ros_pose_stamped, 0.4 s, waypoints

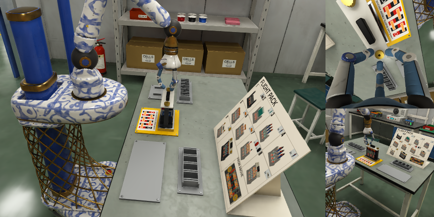R 430 5 148, 0 -10 -100, -52 85 -8, 31, tips 0 -24 147, 20 11 147, -20 12 147. Base. Camera 439 -1007 658, -3 85 -53, 100 6 4
pose: {position: {x: 0.4304, y: 0.0052, z: 0.1482}, orientation: {x: 0.270, y: -0.962, z: 0.048, w: 0.014}}
gripper: {position: 0.0311}
thumb: {thumb_x: 0.0000, thumb_y: -0.0238, thumb_z: 0.1472}
index: {index_x: 0.0202, index_y: 0.0115, index_z: 0.1466}
middle: {middle_x: -0.0202, middle_y: 0.0123, middle_z: 0.1471}
base: {forward: 0.0000, left: 0.0000, turn_left: 0.000}

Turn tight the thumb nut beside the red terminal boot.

pose: {position: {x: 0.4309, y: 0.0055, z: 0.1478}, orientation: {x: 0.623, y: -0.781, z: 0.039, w: 0.034}}
gripper: {position: 0.0307}
index: {index_x: 0.0205, index_y: 0.0119, index_z: 0.1465}
middle: {middle_x: -0.0202, middle_y: 0.0121, middle_z: 0.1470}
base: {forward: 0.0000, left: 0.0001, turn_left: 0.000}
